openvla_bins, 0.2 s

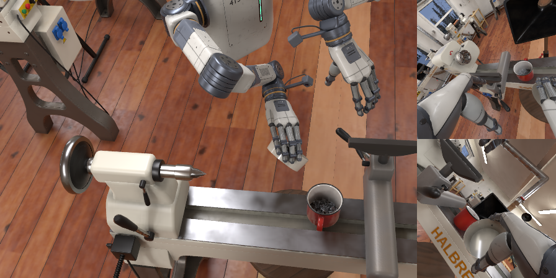R 211 32 1179, 5 97 25, 15 24 -96, 96, tips 15 -12 123, 21 113 120, 4 106 126, -12 103 122, -28 100 105. L 327 -104 1070, 14 59 79, -52 -64 57, 96, tips 15 12 123, 21 -106 124, 4 -106 125, -13 -107 122, -28 -104 102. Camera 2007, -14 -59 -79

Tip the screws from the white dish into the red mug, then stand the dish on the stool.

132 132 148 137 155 126 243 128 128 128 128 128 128 128 128 128 128 128 128 128 128 128 128 128 128 128 128 128 255 128 128 128 128 128 128 128 128 128 128 128 128 128 128 128
